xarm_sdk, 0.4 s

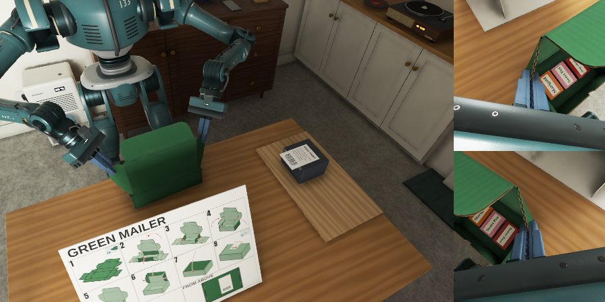R 571 -141 1002, 43 48 -77, 75 -66 2, 2. L 562 138 1000, 46 -43 -77, -70 -72 -2, 2. Base. Camera 1191 -116 1688, -59 32 -74, 45 89 4
right.set_servo_cartesian([571.0, -140.8, 1002.0, 178.7, -39.9, 49.9])
right.set_gripper_position(16)
left.set_servo_cartesian([561.8, 138.1, 1000.5, -178.4, -39.3, -45.3])
left.set_gripper_position(16)
base.move(0.0, 0.0, 0.0)

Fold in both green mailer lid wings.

right.set_servo_cartesian([554.4, -128.5, 995.5, 176.6, -44.2, 28.5])
right.set_gripper_position(0)
left.set_servo_cartesian([549.5, 123.0, 995.6, -175.8, -43.9, -24.7])
left.set_gripper_position(0)
base.move(-0.1, 0.1, 0.0)
